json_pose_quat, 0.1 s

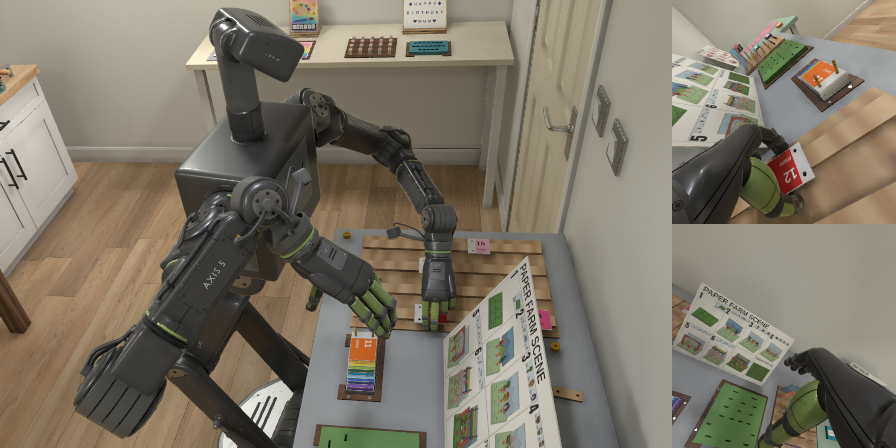R 302 -308 420, 0 0 -100, 100 0 0, 96, tips 15 -12 123, 21 106 124, 4 106 125, -13 107 122, -28 104 102. L 359 81 20, 1 -1 -100, -18 98 -1, 66, tips 14 -6 124, 24 -86 126, 6 -87 125, -10 -40 66, -21 -39 60. Base. Camera 506 -874 1069, -27 73 -63, 95 30 -7
{"right": {"position": [0.302, -0.308, 0.420], "rotation": [0.001, -0.707, -0.707, 0.000], "gripper": 0.096, "thumb": [0.015, -0.012, 0.123], "index": [0.021, 0.106, 0.124], "middle": [0.004, 0.106, 0.125], "ring": [-0.013, 0.107, 0.122], "little": [-0.028, 0.104, 0.102]}, "left": {"position": [0.359, 0.081, 0.020], "rotation": [0.004, -0.088, 0.996, -0.005], "gripper": 0.066, "thumb": [0.014, -0.006, 0.124], "index": [0.024, -0.086, 0.126], "middle": [0.006, -0.087, 0.125], "ring": [-0.010, -0.040, 0.066], "little": [-0.021, -0.039, 0.060]}, "base": [0.000, 0.000, 0.000]}

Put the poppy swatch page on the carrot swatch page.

{"right": {"rotation": [0.000, -0.707, -0.707, 0.001]}, "left": {"position": [0.359, 0.081, 0.019], "gripper": 0.063, "thumb": [0.015, -0.009, 0.125], "index": [0.024, -0.085, 0.126], "middle": [0.006, -0.084, 0.125]}}
